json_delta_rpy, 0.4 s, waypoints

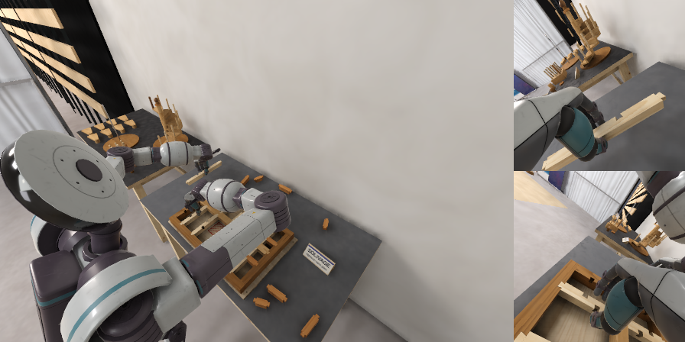R 486 336 873, 0 2 -100, 3 100 2, 33, tips 21 31 153, 34 84 154, 9 84 154. L 740 611 857, 1 0 -100, 4 -100 0, 19, tips 21 -38 153, 33 -77 155, 9 -77 154. Base. Camera 135 -567 1848, 53 57 -63, 69 -72 -6

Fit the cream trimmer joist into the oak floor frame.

{"right": {"position": {"x": 16.7, "y": -92.6, "z": 16.8}, "rotation": {"roll": -0.3, "pitch": 0.1, "yaw": -8.0}, "grip": 0.28, "thumb": {"thumb_x": -0.1, "thumb_y": 0.1, "thumb_z": 0.0}, "middle": {"middle_x": 0.0, "middle_y": -0.7, "middle_z": 0.0}}, "left": {"position": {"x": -16.0, "y": -29.7, "z": 37.8}, "rotation": {"roll": 0.0, "pitch": 0.4, "yaw": -15.0}, "grip": 0.03, "thumb": {"thumb_x": 1.2, "thumb_y": -12.9, "thumb_z": -3.0}, "index": {"index_x": -1.0, "index_y": 7.0, "index_z": -3.0}, "middle": {"middle_x": -0.1, "middle_y": 7.0, "middle_z": -3.0}}}
